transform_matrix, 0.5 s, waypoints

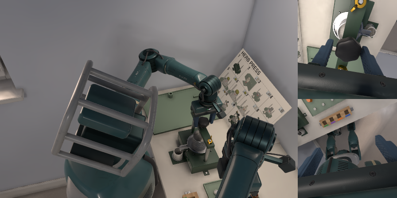R 327 -132 511, 0 0 -100, 0 -100 0, 110. L 379 297 224, 1 0 -100, -98 -20 -1, 57. Base. Camera 121 -436 1151, 3 69 -73, 100 -6 -1
right matrix: 1.000 0.000 0.000 0.327 0.000 -1.000 0.000 -0.132 0.000 0.000 -1.000 0.511; gripper: 0.110
left matrix: 0.204 -0.979 0.013 0.379 -0.979 -0.204 -0.001 0.297 0.004 -0.012 -1.000 0.224; gripper: 0.057
base: 0.000 0.000 0.000

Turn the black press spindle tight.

right matrix: 1.000 0.000 0.000 0.327 0.000 -1.000 0.000 -0.132 0.000 0.000 -1.000 0.512
left matrix: 0.142 -0.990 0.011 0.378 -0.990 -0.142 -0.006 0.297 0.008 -0.010 -1.000 0.224; gripper: 0.036
